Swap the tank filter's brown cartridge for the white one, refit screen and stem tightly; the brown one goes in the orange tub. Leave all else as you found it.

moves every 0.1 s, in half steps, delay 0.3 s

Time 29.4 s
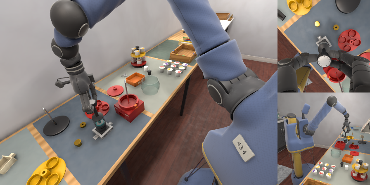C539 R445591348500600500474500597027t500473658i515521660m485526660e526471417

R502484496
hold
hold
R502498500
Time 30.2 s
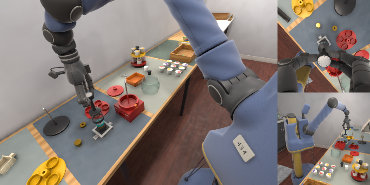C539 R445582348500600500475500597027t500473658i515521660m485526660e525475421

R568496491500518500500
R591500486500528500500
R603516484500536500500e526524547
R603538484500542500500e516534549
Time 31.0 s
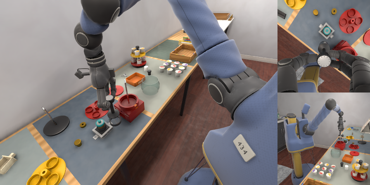C539 R469586345499600500503500600027t500473658i515521660m485526660e534479431

R506538498500504500500
R504522498
R504510498t500515494i500487494
Rt500511495i500490495m500489495
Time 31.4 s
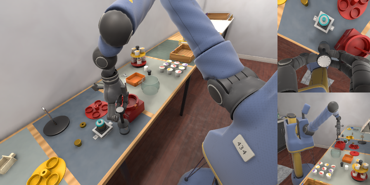C539 R475603344500600500521500598027t500473658i515521660m485526660e528485434

Rm500490495
Rt500511495
Rt500509496i500492496m500492496
Rt500504499i500497499m500497499
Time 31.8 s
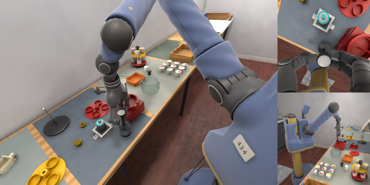C539 R476607344500600500522500598028t500473658i515521660m485526660e527486434

R502496498500502500500t500499500i500501500m500500501
Rt500498500i500502500m500502500
R502498498500502500500t500497500i500503500m500503500
R502498498500504500500t500496500i500504500m500504500
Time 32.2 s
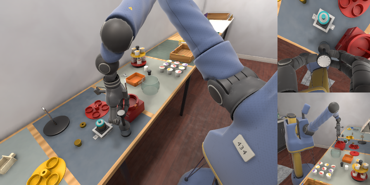C539 R476607344500600500522500598029t500472659i515521660m485526659e527486434

R502494500t500493499i500512499m500508502
R502480498t500495499i500510499m500505500
R500462498t500498500i500507500m500502500
R492452500500504500500i500502500e514494503
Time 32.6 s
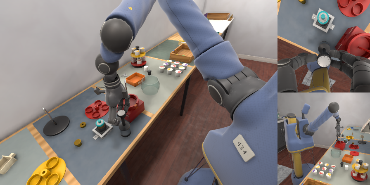C539 R476607344500600500524500597035t500469659i515524660m485529660e527486434

R478454501500508500500e508494500
R452484506500516500500e484502491
R427520511502524500500e459512484
R407552514502532500500e437524481
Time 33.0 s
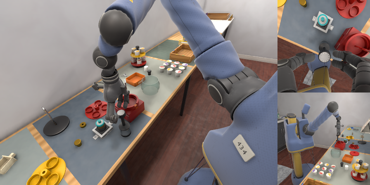C539 R475600344500600500526500597047t500465658i515534660m485534660e530484434

R401568514500538502500e431534481
R415578513500536502500e433540485
R438578509502530502500e438544489
R466568505502518504500e456538498
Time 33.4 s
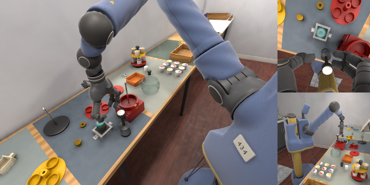C539 R460603346501600500542500591046t500465659i515534660m485534660e521486430

R490554500500508504500
R502536498
R504524498
R502512498
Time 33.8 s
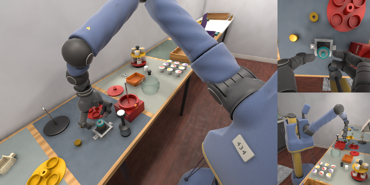C539 R445620349501600500560499580046t500465659i515534660m485534660e509493427

hold
hold
hold
Rt500504500i500495500m500495500
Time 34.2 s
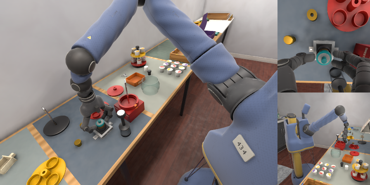C539 R445626349500600500561500579046t500465659i515534660m485534660e506496427

hold
Rt500504500i500495500m500495500
Rt500505500i500495500m500495500
Rt500499500i500495500m500495500
Rt500500499i500499500m500499499
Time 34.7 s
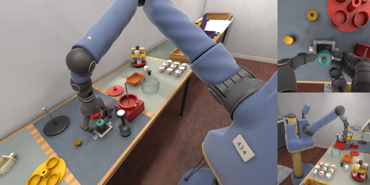C539 R445626349500600500561500579039t500468659i515530660m485530660e506496427

Rt500502498i500499499m500498498
Rt500506498i500499499m500498498
R502490498i500498499m500497499
R502474498t500505499i500496499m500496499
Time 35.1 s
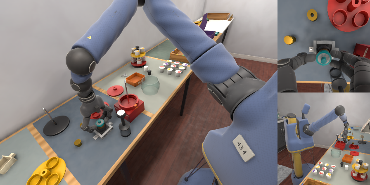C539 R445626349500600500561500579037t500468659i515527660m485527660e506496427

R502462490500504500500t500505499
R503464470500510500500m500495499
R504482448500518500500
R503506430500526500500
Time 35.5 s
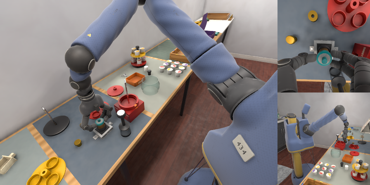C539 R445623348500600500562500579035t500470658i515528660m485528660e507495427

R503526422500532500500e446512454
R505538422500534500500e442520454
R507548430500534500500e439536463
R506556440498530502500e435562479
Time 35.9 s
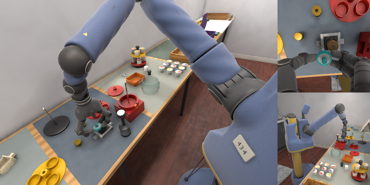C539 R445621337500600500573500568035t500470658i515527660m485528660e504491420

R506558456498522502500e444560490
R503550480498512500500e464542495
R502538494e480528499
R504526498e488522504
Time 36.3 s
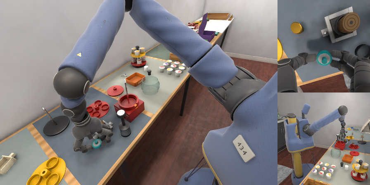C539 R446633323500600501587500548035t500470658i515527660m485527660e490498410

R504514500
hold
R502506500
hold
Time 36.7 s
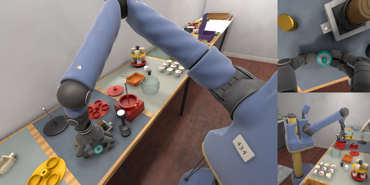C539 R446640321500600500589500546035t500470658i515527660m485527660e484504409

hold
R502498498
hold
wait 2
R502496498
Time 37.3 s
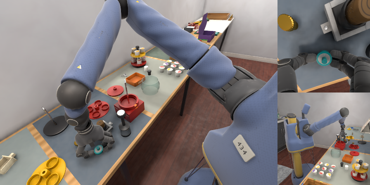C539 R446640321500600500589500546035t500470658i515527660m485527660e484505409

hold
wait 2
R502502500t500503499i500497499m500497499
R502506500500498500500t500501500i500499500m500499500
R502506500500496500500t500499500i500501500m500501500
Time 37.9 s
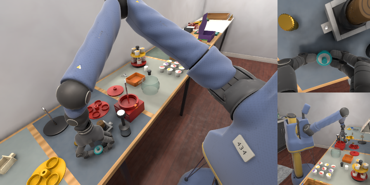C539 R446640321500600500589500546035t500470658i515527660m485527660e484504409

Rt500498500i500503500m500503500
Rt500496500i500504500m500504500
R502502500500498500500t500495501i500505501m500505501
R502486500i500505501m500505501
